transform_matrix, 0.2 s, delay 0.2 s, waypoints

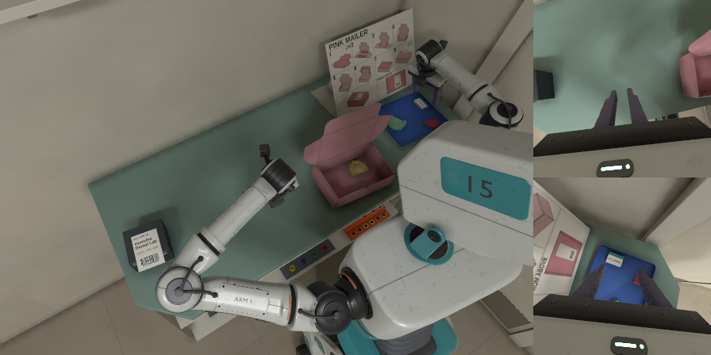R 603 -521 951, 4 -42 -91, -96 -26 8, 76. L 391 242 1025, 31 1 -95, 3 -100 0, 24. Base. Camera -43 424 1902, 48 -21 -85, -40 -92 0
right matrix: 0.273 -0.961 0.040 0.603 -0.867 -0.264 -0.423 -0.521 0.417 0.080 -0.905 0.951; gripper: 0.076
left matrix: 0.950 0.032 0.309 0.391 0.032 -0.999 0.007 0.242 0.309 0.003 -0.951 1.025; gripper: 0.024
base: 0.000 0.000 0.000

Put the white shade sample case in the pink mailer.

right matrix: 0.051 -0.998 0.024 0.629 -0.865 -0.056 -0.499 -0.556 0.499 0.004 -0.866 0.945
left matrix: 0.949 0.032 0.314 0.391 0.033 -0.999 0.003 0.242 0.314 0.007 -0.949 1.025
